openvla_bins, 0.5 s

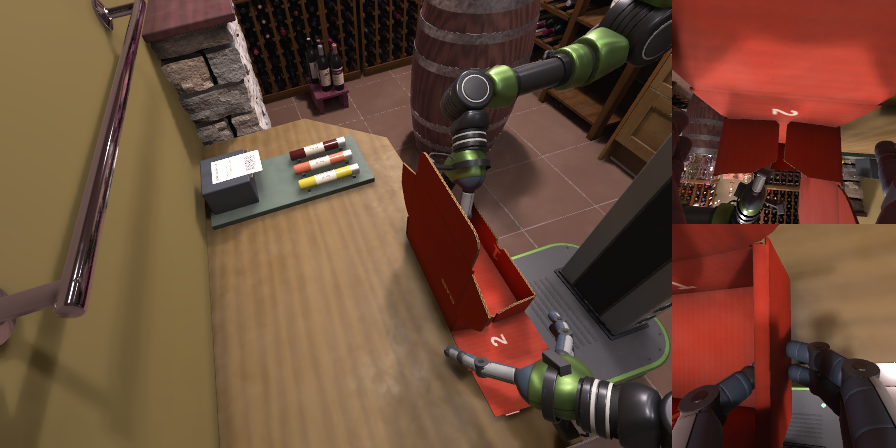R 224 -11 691, -16 81 57, -27 -59 76, 7, tips 0 -14 144, 12 10 145, -12 10 145. L 267 179 533, -10 -20 97, -97 25 -5, 126, tips 0 88 138, 12 -86 139, -12 -86 139. Base. Camera 1410, -12 -61 -78

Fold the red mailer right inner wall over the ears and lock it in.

128 128 128 128 128 128 0 128 128 128 128 128 128 128 128 128 129 129 127 128 128 128 255 128 127 128 128 128 128 128 128 128 128 128 128
